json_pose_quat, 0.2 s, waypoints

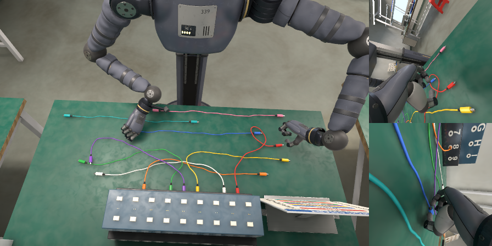R 313 -290 801, 2 -70 -72, 100 1 1, 9, tips 17 29 106, 18 64 108, 6 43 74, -10 40 66, -21 39 60. L 364 379 882, 8 -41 -91, 98 19 0, 10, tips 18 -29 106, 18 -65 108, 6 -43 74, -10 -41 65, -22 -39 59. Base. Camera 791 -37 1760, -49 1 -87, -2 100 2
{"right": {"position": [0.313, -0.290, 0.801], "rotation": [0.272, 0.652, 0.658, -0.262], "gripper": 0.009, "thumb": [0.017, 0.029, 0.106], "index": [0.018, 0.064, 0.108], "middle": [0.006, 0.043, 0.074], "ring": [-0.010, 0.040, 0.066], "little": [-0.021, 0.039, 0.060]}, "left": {"position": [0.364, 0.379, 0.882], "rotation": [0.163, 0.624, 0.752, -0.136], "gripper": 0.010, "thumb": [0.018, -0.029, 0.106], "index": [0.018, -0.065, 0.108], "middle": [0.006, -0.043, 0.074], "ring": [-0.010, -0.041, 0.065], "little": [-0.022, -0.039, 0.059]}, "base": [0.000, 0.000, 0.000]}

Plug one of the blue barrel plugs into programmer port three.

{"right": {"position": [0.312, -0.290, 0.797], "rotation": [0.270, 0.650, 0.660, -0.263], "gripper": 0.005, "thumb": [0.018, 0.034, 0.106], "index": [0.019, 0.059, 0.108], "little": [-0.020, 0.039, 0.059]}, "left": {"position": [0.365, 0.379, 0.882], "rotation": [0.162, 0.624, 0.752, -0.136], "index": [0.019, -0.064, 0.108], "little": [-0.021, -0.039, 0.059]}}
